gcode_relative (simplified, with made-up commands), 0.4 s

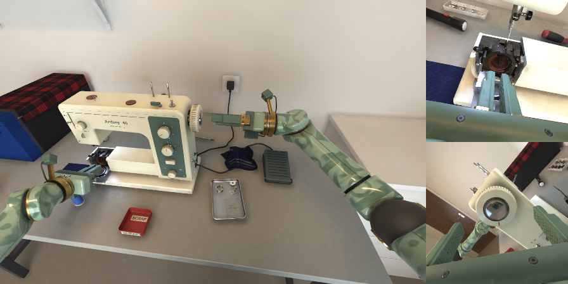R 648 -54 247, 21 98 0, 78 -17 -60, 106. L 664 358 63, 90 -18 -39, -20 -98 -1, 9. Base. Head -4 39. Camera 189 -6 537, 78 -6 -63, -7 -100 0

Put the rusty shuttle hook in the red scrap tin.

T2 G91 G1 X17.3 Y-3.5 Z-1.7 A-0.5 B-2.1 C0.1 S9.4
